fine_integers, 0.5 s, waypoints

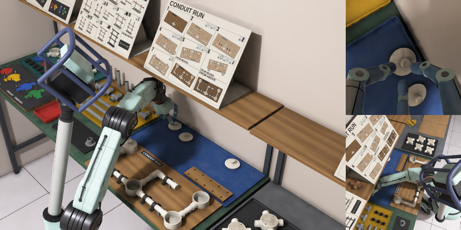R 503 458 62, 39 15 -91, 74 -64 21, 28, tips 0 -22 147, 19 11 147, -19 11 146. Base. Camera -88 -1115 1294, 29 76 -58, 93 -36 0
50300,45825,6226,27375,13192,6624,2764,0,-2205,14671,1853,1084,14651,-1923,1056,14618,0,0,0

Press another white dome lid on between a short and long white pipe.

52365,46751,6026,27281,13612,6204,2750,0,-2153,14637,1863,1120,14660,-1967,1172,14701,7,-9,2
